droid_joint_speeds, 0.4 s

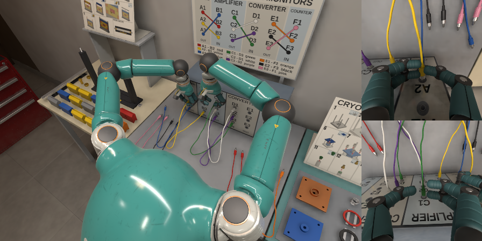R joints 127 29 -70 79 93 -97 -11, 515 71 184, 12 0 -99, 1 100 0, 18, tips 0 -19 130, 12 17 130, -12 17 131. L joints 116 74 -84 104 95 -79 -40, 543 223 98, 12 -1 -99, 10 99 0, 3, tips 0 12 129, 12 -9 130, -12 -9 131. Torso joints 376. Base. Camera -114 -258 868, 52 43 -74, 55 -83 -10

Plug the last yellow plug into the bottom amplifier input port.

[0.00, 0.00, 0.00, 0.00, 0.00, 0.00, 0.00, 0.85, 0.000, 0.000, 0.000, 0.000, 0.000, 0.000, 0.000, 0.000, 0.000, -0.01, -0.06, 0.00, -0.12, 0.01, -0.02, -0.06, 1.00, 0.000, 0.000, 0.000, 0.000, 0.000, 0.000, 0.000, 0.000, 0.000, 0.000, 0.000, 0.000, 0.000]
